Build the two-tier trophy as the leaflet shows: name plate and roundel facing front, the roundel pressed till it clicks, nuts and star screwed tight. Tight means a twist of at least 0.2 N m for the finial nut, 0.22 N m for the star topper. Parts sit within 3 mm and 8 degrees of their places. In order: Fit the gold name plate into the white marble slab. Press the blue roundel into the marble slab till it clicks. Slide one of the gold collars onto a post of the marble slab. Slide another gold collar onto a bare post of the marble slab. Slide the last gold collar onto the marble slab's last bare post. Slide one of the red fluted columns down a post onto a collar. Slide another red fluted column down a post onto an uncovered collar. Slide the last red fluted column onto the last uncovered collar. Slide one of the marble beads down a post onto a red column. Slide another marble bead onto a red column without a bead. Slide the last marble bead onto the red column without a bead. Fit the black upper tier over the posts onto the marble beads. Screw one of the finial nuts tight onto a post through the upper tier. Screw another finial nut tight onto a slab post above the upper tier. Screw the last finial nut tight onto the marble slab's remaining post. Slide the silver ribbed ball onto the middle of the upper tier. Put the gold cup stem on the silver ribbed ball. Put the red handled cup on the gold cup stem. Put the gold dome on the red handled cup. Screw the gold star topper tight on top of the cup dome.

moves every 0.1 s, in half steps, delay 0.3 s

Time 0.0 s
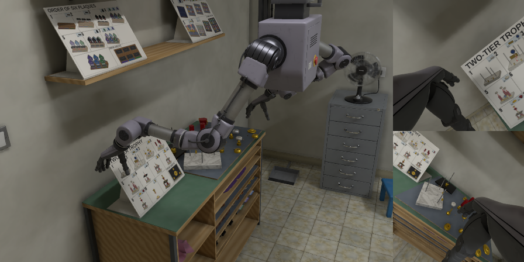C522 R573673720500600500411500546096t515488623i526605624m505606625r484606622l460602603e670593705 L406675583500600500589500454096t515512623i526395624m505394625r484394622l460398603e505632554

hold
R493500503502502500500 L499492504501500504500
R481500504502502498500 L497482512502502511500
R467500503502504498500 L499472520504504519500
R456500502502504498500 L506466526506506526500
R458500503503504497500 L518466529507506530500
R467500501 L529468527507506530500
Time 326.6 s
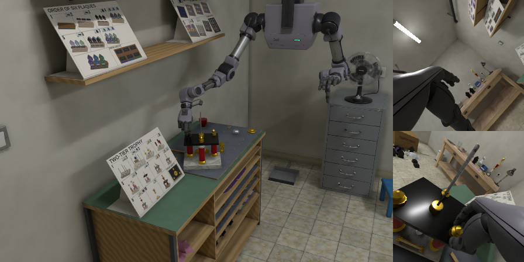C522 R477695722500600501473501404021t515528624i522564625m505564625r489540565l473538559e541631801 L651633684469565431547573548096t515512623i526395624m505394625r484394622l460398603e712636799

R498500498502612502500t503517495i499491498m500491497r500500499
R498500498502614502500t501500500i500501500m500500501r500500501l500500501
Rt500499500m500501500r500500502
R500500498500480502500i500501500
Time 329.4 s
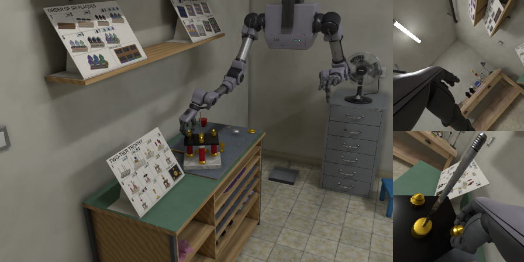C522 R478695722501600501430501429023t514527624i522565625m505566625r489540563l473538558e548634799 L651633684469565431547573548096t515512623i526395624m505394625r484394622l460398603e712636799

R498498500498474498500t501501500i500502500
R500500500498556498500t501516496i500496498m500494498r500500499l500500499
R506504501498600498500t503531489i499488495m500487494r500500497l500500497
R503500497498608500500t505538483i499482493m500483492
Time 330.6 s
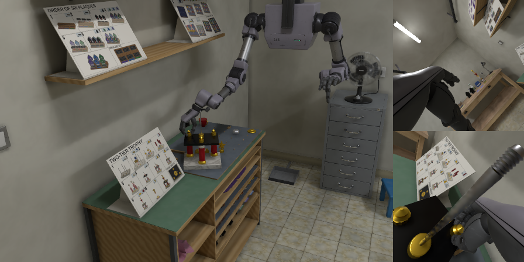C522 R477695722501600500402501478018t513531624i522564625m505564624r489540560l473538555e552632790 L651633684469565431547573548096t515512623i526395624m505394625r484394622l460398603e712636799

Rt507527489i499486495m500488495
R498498498t503514496i499493498m500494498
R498498498500500500500t500501500i500500501m500500499r500499501l500500501
R498498498500474500500t499500500i500501500m500501500
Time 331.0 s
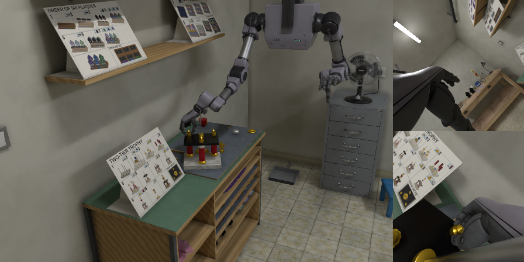C522 R477695722500600500400500499019t514530624i522564625m505564624r488541557l473539552e552630785 L651633684469565431547573548096t515512623i526395624m505394625r484394622l460398603e712636799

R500500498500432500500t500500499
R502500500500400500500t501500500i500501500m500501500
R502500502500392500500i500502500
R500500502500394500500t500499500i500502500m500501500
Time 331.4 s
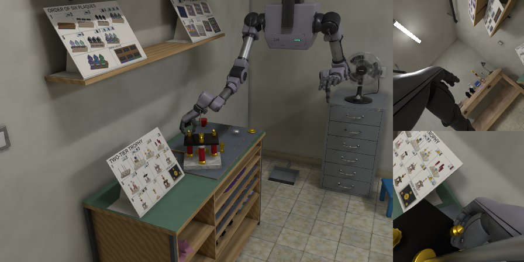C522 R477695722501600500401501486023t513528624i522565625m505566625r488541557l473539553e552632790 L651633684469565431547574548096t515512623i526395624m505394625r484394622l460398603e712636799

R500500502500392498500m500501499
R500498502498392498500t501500500i500498500m500499500r500499509l500499507
R500500502498390498500i500496500m500496500
R500500502498404498500t501500500i500495500m500497501r500500507
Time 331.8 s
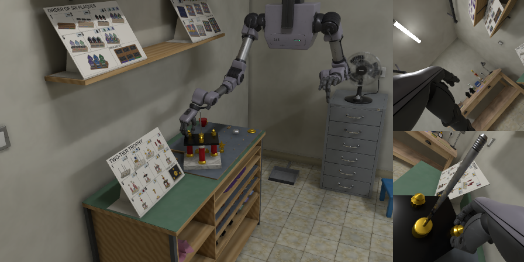C522 R478695722500600501430501428025t514527624i522567625m505567625r488541557l473539553e548634799 L651633684469565431547573548096t515512623i526395624m505394625r484394622l460398603e712636799

R500498500498478498500i500496500m500496500
R500498500500556498500t501506498m500498499
R506504501500598498500t502523493i499491497m500492496r500500498l500500498
R502502498500610498500t504534487i499484494m500486493r500500497
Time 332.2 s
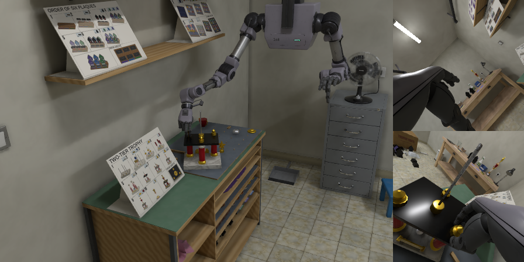C522 R478695722499600501497501400023t515526624i522565625m505565625r489540566l473538559e535627798 L651633684469565431547574548096t515512623i526395624m505394625r484394622l460398603e712636799

R500502498500608500500t505537484i499482492m500482491l500500497
R498502498500608500500i498481493m500482492r500500497
R498502498500610502500t506535485r500500497l500500498
R498500498502614502500t506533486i499483494m500483493l500500498
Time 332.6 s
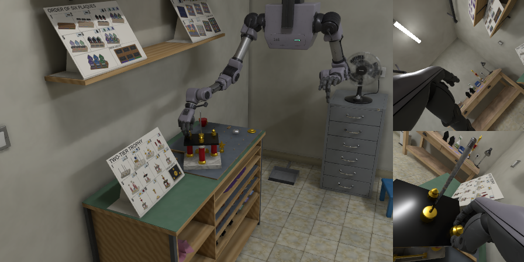C522 R478695722501600501446501416019t514529623i522563625m505564624r489540564l473538558e544633801 L651633684469565431547573548096t515512623i526395624m505394625r484394622l460398603e712636799

R498500500502592502500t506532487i499484494m500485493r500500497l500500498
R500500500502548502500t506529489i499485495m500486494l500500498
R500500500502516500500t506527490i499487495m500487494r500501497l500501498
Rt506525491m500488495l500501498
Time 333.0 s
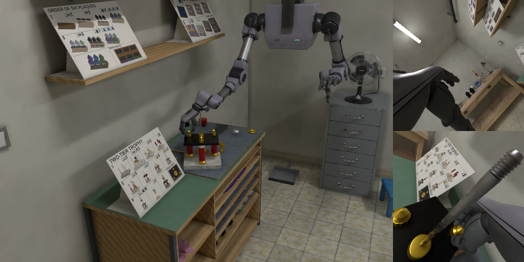C522 R477694722501600499401501487019t513530624i522563625m505563625r489540561l473538555e552631787 L651633684469565431547574548096t515512623i526395624m505394625r484394622l460398603e712636799

Rt504518495i499491497m500491497r500501498l500501498
Rt504516495i499492497m500492497r500501498l500501498
R500500500500498500500t502508498i500496499m500496499r500500499l500500499
Rt499500500i500499500m500499500r500500501l500500501
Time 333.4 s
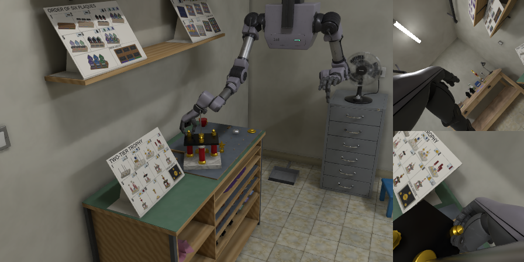C522 R477695722500600500400500499019t514529624i522563625m505563625r488541558l473539553e552629785 L651633684469565431547574548096t515512623i526395624m505394625r484394622l460398603e712636799

R500502498500474500500t499500500i500499500m500500499
R502502498500432500500t499500500i500501500m500501500
R504502501500400500500t500500499
R502500502500390500500t500499500i500502500m500501500
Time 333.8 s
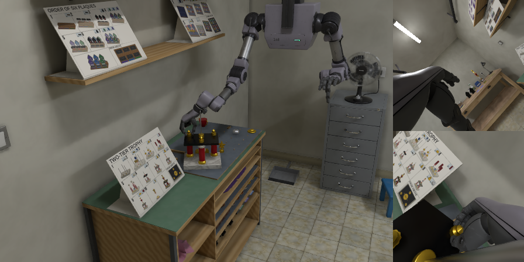C522 R477694722501600500400501498021t514528624i522564625m505564625r488541557l473539552e552630785 L651633684469565431547573548096t515512623i526395624m505394625r484394622l460398603e712636799

R500500500498392500500t500498500i500502500m500501500
R502500500498394500500m500501499
R502498502498392498500t501501500i500497500m500498500r500499508l500498507
R502500502500390498500t501505500i500495500m500496500
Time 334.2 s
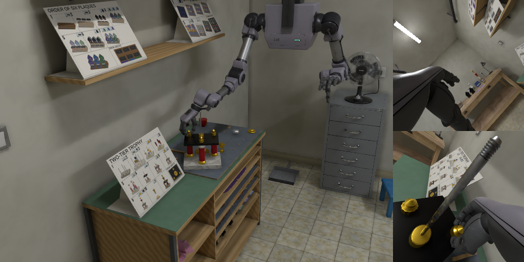C522 R478695722500600501418501442024t514527624i522566625m505566625r488542558l473539553e550634796 L651633684469565431547573548096t515512623i526395624m505394625r484394622l460398603e712636799

R500500502498404498500i499495500r500499507
R500500500498476498500t501500500i500499500m500501500
R500500500498556498500t501515496i500494498m500495498r500500499l500501499
R504502501500598498500t502528490i499487495m500489495r500500497l500500497
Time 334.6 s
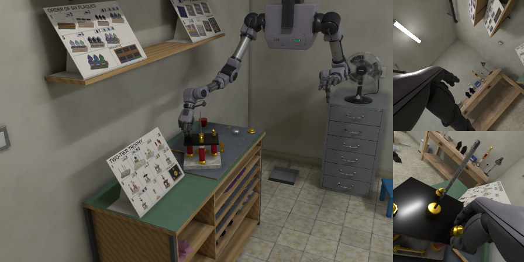C522 R478695722499600501481501402023t514527624i522564625m505565625r489540564l473537558e538629800 L651633684469565431547574548096t515512623i526395624m505394625r484394622l460398603e712636799

R500500498500608500500t504535485i499483493m500484493
R498500498500610502500t505532487r500500497l500500498
R498498498500612502500i499482494m500484493r500500497l500500498
R498498498500614502500t505531487l500500498
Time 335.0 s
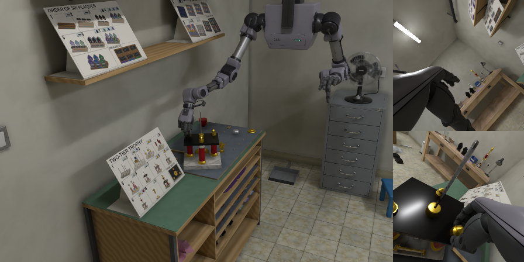C522 R478695722501600501464501407020t514529624i522563625m505564625r489540564l473538558e541632801 L651633684469565431547573549096t515512623i526395624m505394625r484394622l460398603e712636799

R498500500502616502500t505529488i499483494r500500497l500500498
R498498500502590502500t505527489i499485494m500486494l500500498
R500498500502546502500t504525491i499486495m500487495r500501497l500501498
Rt504524491m500488495l500501498
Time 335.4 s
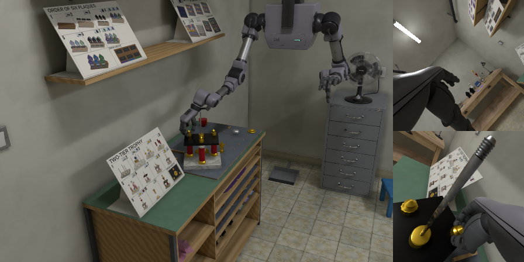C522 R477695722502600499409501459019t514530624i522563625m505564625r489540561l473537555e551634794 L651633684469565431547573548096t515512623i526395624m505394625r484394622l460398603e712636799

Rt504523492i499487496r500501498l500501498
Rt504521493i499488496m500489495r500501499
Rt502510497i500494498m500494498
R500498500500498498500t499500500i500499500m500499500r500499501l500500501
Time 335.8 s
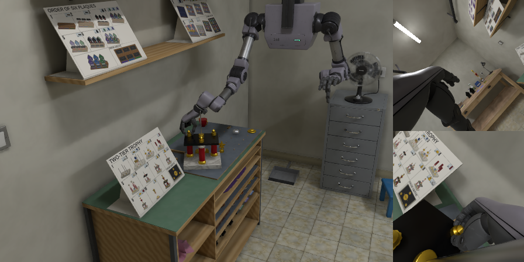C522 R477695722500600499400500499019t513530624i522563625m505564625r488541558l473538553e552630785 L651633684469565431547574548096t515512623i526395624m505394625r484394622l460398603e712636799

R500500500500470498500t500499500i500501500m500501500r500499501
R502500500500428500500
R502500502500398500500t500500499i500501500m500501500
R502500502500392500500t500499500i500501500m500501500
R502500500498392500500t500498500i500502500m500502500
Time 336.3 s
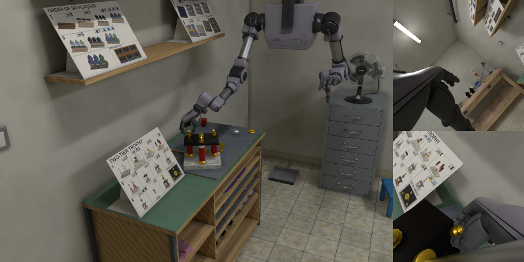C522 R477695722501600500400501492022t513528624i522564626m505565625r488541557l473539553e552630786 L651633684469565431547574548096t515512623i526395624m505394625r484394622l460398603e712636799

R502500500498390500500
R502500502498392498500t501502501i500496500m500497500r500499509l500499507
R500500502500390498500t501504501i499494500m500495500
R500500502498410498500t501505501m500495500r500500507
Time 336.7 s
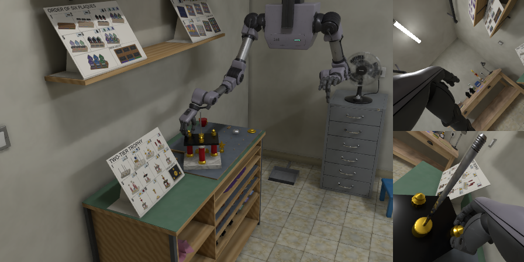C522 R478695722500600501432501427025t514526624i522566626m505567625r488541558l473539553e548634799 L651633684469565431547573548096t515512623i526395624m505394625r484394622l460398603e712636799

R502500500498484498500t501509498i500495499m500497499l500500501
R502500500498562498500t501522492i499490496m500493496r500500497l500500498
R502502500498602500500t501525491i499488496m500492496
R498500498500608500500t503521493i499489496m500491496r500500497l500500497
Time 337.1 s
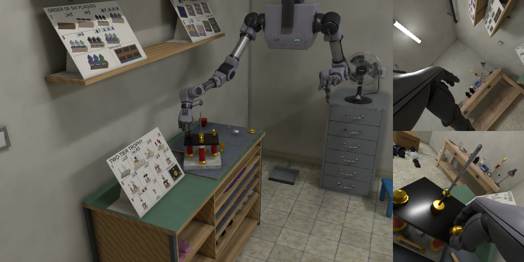C522 R478695722499600501498501400022t515527625i522563626m505564626r489540566l473538559e534626798 L651633684469565431547574548096t515512623i526395624m505394625r484394622l460398603e712636799

R498498498500608500500t505521493i499488496m500489496r500500497
R498500498500608502500t506522493r500500497l500500498
R498500500502608502500l500500498
R498500500502616500500r500500497l500500498
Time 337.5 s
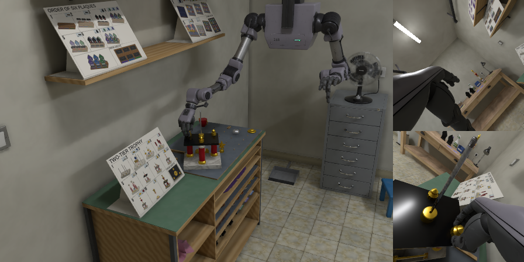C522 R478695722501600501445501417019t512530624i522563626m505565625r489540563l473538557e545633800 L651633684469565431547573548096t515512623i526395624m505394625r484394622l460398603e712636799

R498498500502590502500
R500498502502546502500t507521493r500501497l500501498
R500498502
Rt510520494i499490497m500490496l500501498
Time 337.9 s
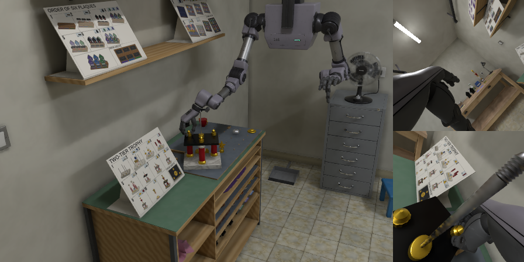C522 R477695722502600499402502479019t511530624i522563625m505565625r489540560l473538555e552632789 L651633684469565431547574548096t515512623i526395624m505394625r484394622l460398603e712636799

Rt510519494i499491497r500501499
Rt505509498i500495499m500495499
Rt499500500i500499500m500499500r500500501l500500501
Rt499500500i500501500m500501500r500499501
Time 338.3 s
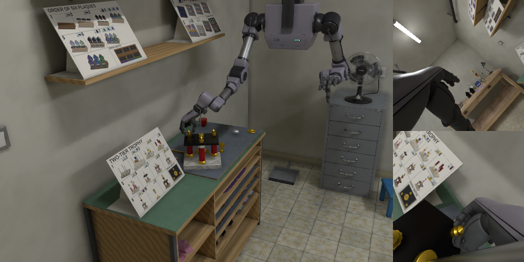C522 R477695721501600499400501498019t510530624i522562625m505565625r488541557l473539553e552630785 L651633684469565431547574548096t515512623i526395624m505394625r484394622l460398603e712636799

Rt499500500
Rt500500499i500501499m500501499
Rt500499500i500501500m500502500
Rt500497500i500503500m500503500
hold
Rt501498500m500501500
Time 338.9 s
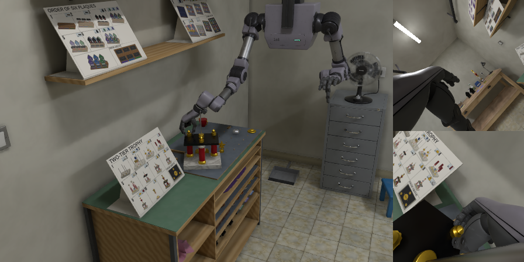C522 R477695722501600500400501499024t509527624i522565625m505567625r488541558l473539553e552629785 L651633684469565431547573548096t515512623i526395624m505394625r484394622l460398603e712636799

Rt503500500i500501500m500499500r500499504l500499503
R500500500500472500500t504501500r500499506l500499505
R502502500500426500500t504501500r500499506
R502502502500396500500r500500504l500500503
R502500502500390500500r500500503l500500502
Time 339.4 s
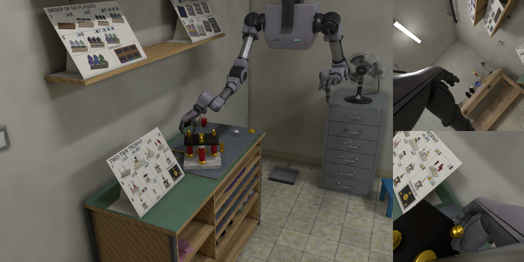C522 R477695722501600500400501499029t510525624i522567626m505569625r489540558l473538554e552629785 L651633684469565431547573548096t515512623i526395624m505394625r484394622l460398603e712636799

R502498500498390500500
R502500500498394500500
R500498502498406500500
R500498500
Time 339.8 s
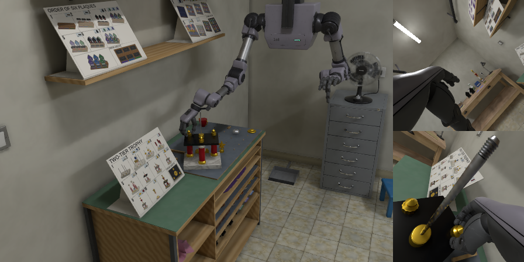C522 R478695722501600501425501434028t514525624i522568626m505568625r489540565l473538559e548634799 L651633684469565431547573548096t515512623i526395624m505394625r484394622l460398603e712636799

R502498498498490500500t501500500
R504502499
hold
hold
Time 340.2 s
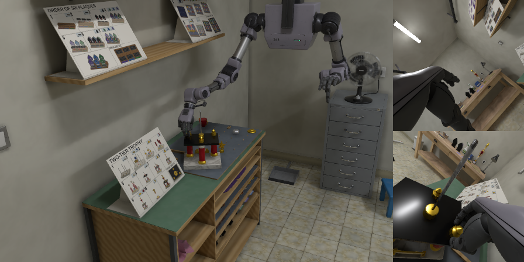C522 R477694722500600501466501406028t514525624i522568626m505568625r489540566l473538559e541631801 L650633684469565431547574548096t515512623i526395624m505394625r484394622l460398603e712636799

hold
hold
hold
R500500502
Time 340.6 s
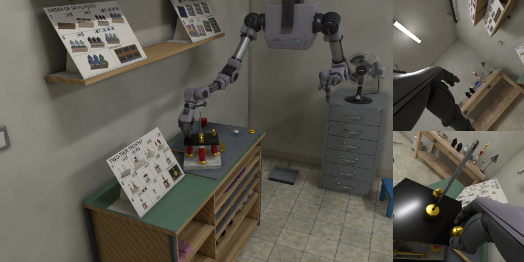C522 R478695722500600500465500406028t515525624i522568626m505568625r489540566l473538559e541632801 L651633684469565431547573548096t515512623i526395624m505394625r484394622l460398603e712636799

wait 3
Rt500502500i500497500m500497500
Rt500505500i499494500m500495500
Rm500495500
Rt499500500i499494500m500497500
Rt501510497i500494498m500495498
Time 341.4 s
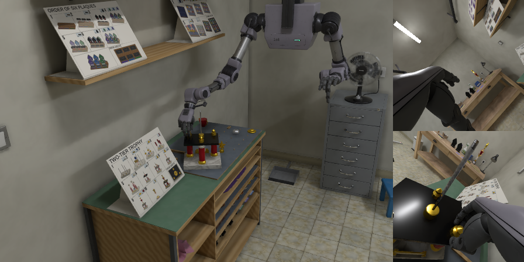C522 R478695722500600500465500406027t515526624i522567626m505567625r489540566l473538559e541632801 L651633684469565431547574548096t515512623i526395624m505394625r484394622l460398603e712636799

Rt502525491i499488495m500488494r500501498l500500498
Rt504538483i499482492m500483491r500500497
Rt504537483i498481492m500482491l500500497
R500500500500508500500t504537483r500500497
R498500500500528500500t504536484r500500497l500500498
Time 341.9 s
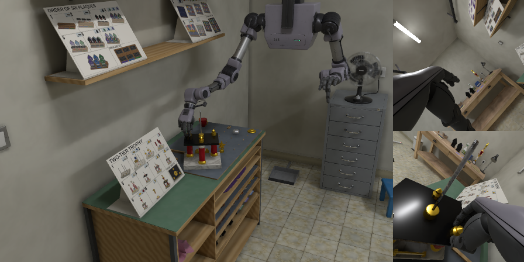C522 R478695722500600500465500406020t515529624i522563625m505564625r489540565l473538559e541632801 L651633684469565431547574548096t515512623i526395624m505394625r484394622l460398603e712636799

R498500500500546500500t504528489i499486495m500486494l500500498
R498500502500554500500t505527489r500500497l500500498
R498498502500550500500t507531487i499485495m500484493l500501498
R496500501500530500500t509534485i499484494m500481492r500501497l500501498
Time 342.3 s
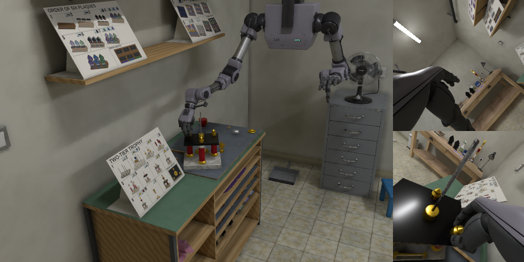C522 R478695722500600500457500410018t514530624i522562625m505564625r489540561l473538556e543633801 L651633684469565431547574548096t515512623i526395624m505394625r484394622l460398603e712636799

Rt510536484i499482493m500480491l500501498
Ri499483493r500501498l500501498
Rr500501499
R497500503502504500500t511535484m500481491r500501499l500501499
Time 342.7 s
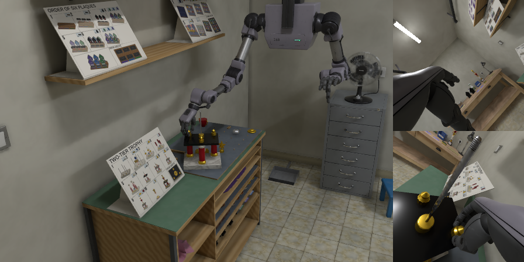C522 R478695722501600500431500427018t511530624i522561625m505565625r489540558l473539553e548634799 L651633684469565431547573548096t515512623i526395624m505394625r484394622l460398603e712636799

R497500503502516500500t512535485i499484494r500502499
R495500503500524500500
hold
hold
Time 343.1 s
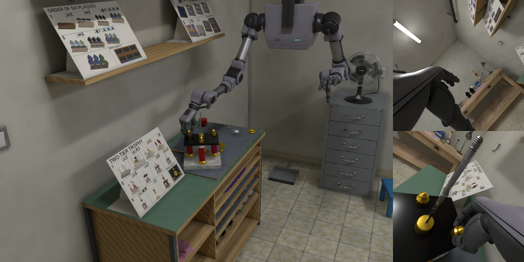C522 R478695722501600500430501429018t511530624i522561625m505565625r488542556l472540551e548634799 L651633684469565431547574548096t515512623i526395624m505394625r484394622l460398603e712636799

R497500503502502500500t512534485i499485494m500482492
hold
hold
Rt509523492i499490496m500488495
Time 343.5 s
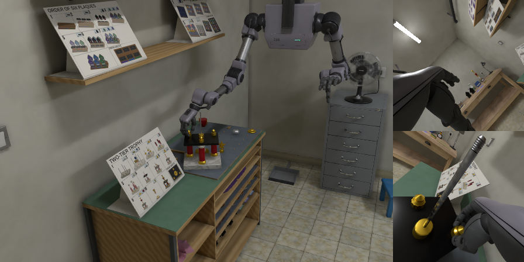C522 R478695721501600499424500436018t511530624i522561625m505564625r488543556l472540551e549635798 L651633684469565431547573548096t515512623i526395624m505394625r484394622l460398603e712636799

Rt502506499i500498499m500497499
Rt499500500i500501500m500501500
Rt500499500
Ri500501500m500501500
Rt500500499
Rt500497500i500503500m500504500
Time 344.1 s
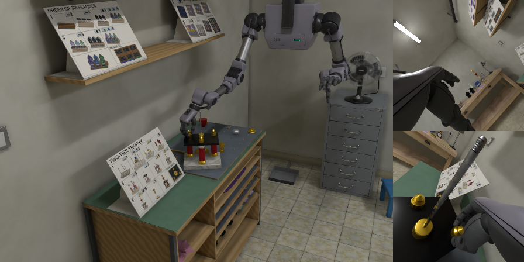C522 R478695722501600500423501436022t511528624i522563625m505566625r488543556l472540551e549634798 L651633684469565431547574548096t515512623i526395624m505394625r484394622l460398603e712636799

Rt502494500i501507500m500506500r500498504l500499503
Rt503495501i501508500m500504500r500497506l501498505
Rt503498500i500505500m500501500r500498507l501498506
Ri500501500r500499506l500499505
Rt501501500i500499500r500500504
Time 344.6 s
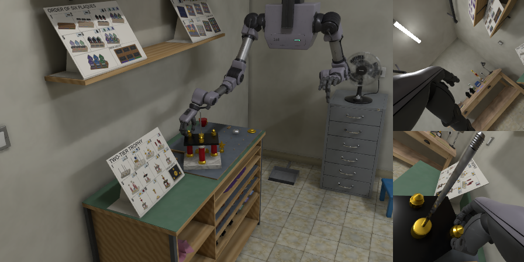C522 R477695722501600500423501436033t513523624i523570625m505571625r488541559l473539554e549634798 L651633684469565431547573548096t515512623i526395624m505394625r484394622l460398603e712636799

Rr500500503l500500502
hold
hold
R500480500
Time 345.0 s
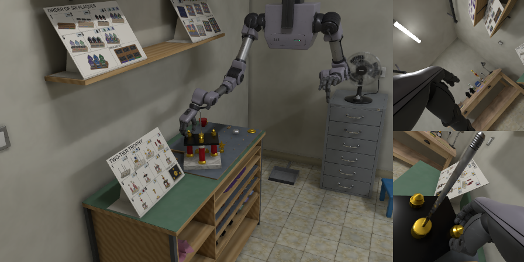C522 R478695722501600500423501436033t515523624i523571625m505571625r489540565l473538559e549634798 L651633684469565431547573548096t515512623i526395624m505394625r484394622l460398603e712636799

R500458500
R500436500
R500428500
R500438500
R500454500
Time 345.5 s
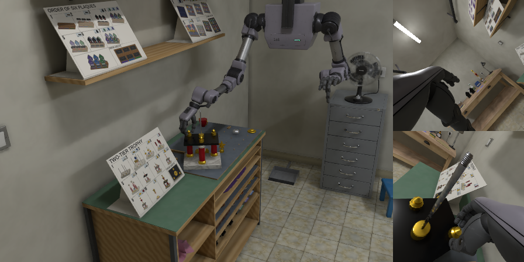C522 R478689722501600500423500436033t515523624i523571625m505571625r489540566l473538559e549635799 L651633684469565431547574548096t515512623i526395624m505394625r484394622l460398603e712636799

R500476500
hold
hold
hold
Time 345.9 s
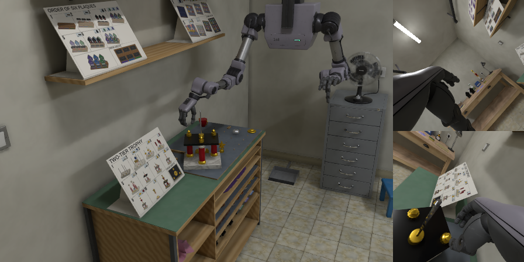C522 R478677722501600500423500436033t515523624i523571625m505571625r489540566l473538559e548635800 L651633684469565431547574548096t515512623i526395624m505394625r484394622l460398603e712636799

B497497499
B489489498
B480480497
B476475496
B481480497
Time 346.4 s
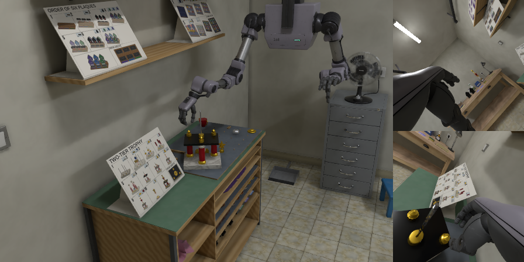C522 R477677723501600500423501436033t515523624i523571625m505571625r489540566l473538559e547635802 L650633684469565431548574548096t515512623i526395624m505394625r484394622l460398603e711636801

hold
hold
hold
hold
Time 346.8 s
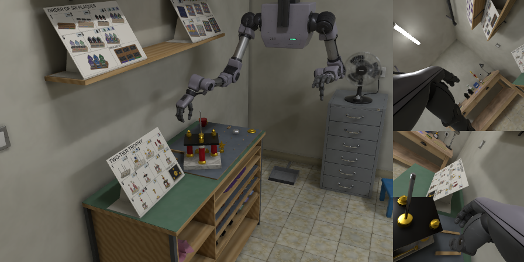C522 R473677736501600500422501437033t515523624i523571625m505571625r489540566l473538559e544635813 L645633696469566431548573548096t515512623i526395624m505394625r484394622l460398603e708636810

hold
hold
R513506513500492498500t500499500i500501500m500501500
R530516530499484496500t500496500i500504500m500504500
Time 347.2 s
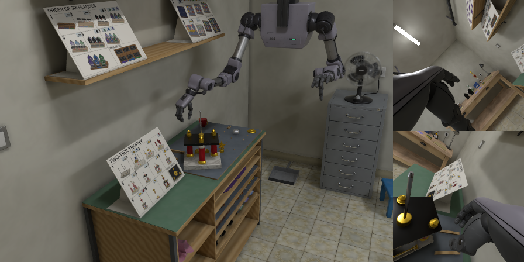C522 R473677735501600500422501437033t515523624i523571625m505571625r489540566l473538559e544635813 L645633695469565431548574548096t515512623i526395624m505394625r484394622l460398603e708636810

R548528550499474494500t500492500i501508500m500508500
R562534559498468491500t500490500i501509500m500509500
R569536567498464491500
R574540572498462489500
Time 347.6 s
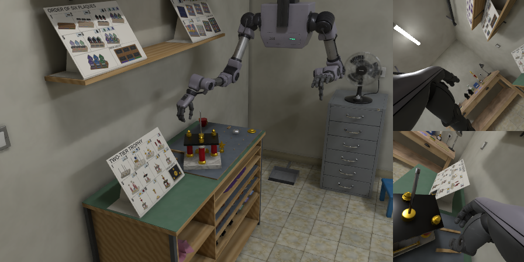C522 R477679739502600500427502431037t515521624i523573625m505573625r489540566l473538559e545638821 L645633695469565431548573548096t515512623i526395624m505394625r484394622l460398603e708636810

R572540572498462489500
R572538570498460489500
R572538570498460489500
R574540572498460489500
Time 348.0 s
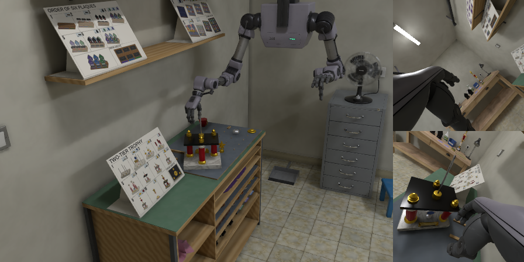C522 R491687753508600501447505415053t515512624i524581625m505581626r489540566l473538559e548641841 L645633695468565431548573548096t515512623i526395624m505394625r484394622l460398603e708636810

R574540572498462489500
R572538570498462489500
R572538570498460489500
R574540572499460487500
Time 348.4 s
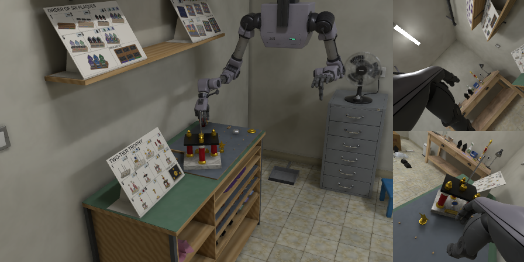C522 R504694766513599503470506405054t515512624i524581625m505581625r489540566l473538559e550639855 L645633695468565431548573548096t515512623i526395624m505394625r484394622l460398603e708636810

R572540572499462487500
R572538570498462489500
R572538570500462490500
R574540570500460490500
